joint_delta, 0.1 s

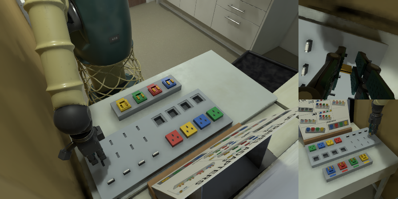R joints 145 0 -14 104 12 -42 72, 728 -342 89, 0 0 -100, -100 4 0, 21. Torso joints 442. Camera 1062 -315 705, -55 32 -77, 55 84 -4

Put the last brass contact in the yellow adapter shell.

R533477514548510510509479
